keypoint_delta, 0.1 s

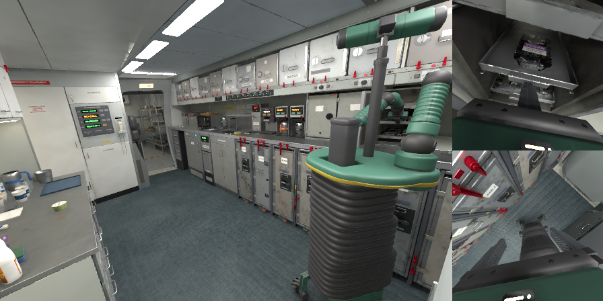R 1127 435 1051, 0 100 0, 17 0 -98, 110. L 1436 265 1501, 60 62 51, 65 0 -76, 0. Base. Camera 1557, -2 26 97, 100 7 0

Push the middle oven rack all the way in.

R501500500 L502500501504500497498500504 B500500500
